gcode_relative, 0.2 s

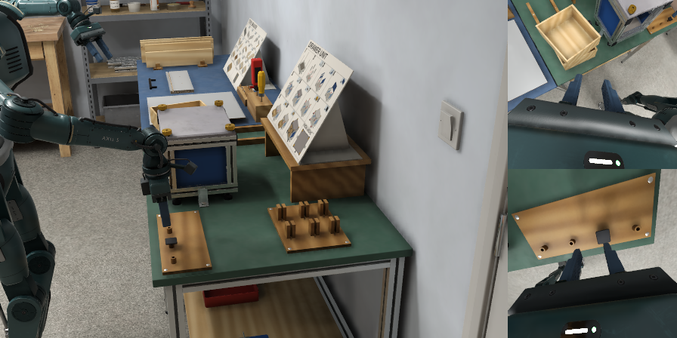R 502 -432 904, 8 0 -100, 0 -100 0, 41. L 353 323 1152, 49 -41 -77, -64 -77 0, 38. Base. Camera 476 -1816 1641, 17 90 -41, 98 -19 -2

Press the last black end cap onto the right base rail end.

T1 G91 G1 X5.2 Y-17.1 Z-3.3 A0.3 B2.9 C-0.1 S40.5
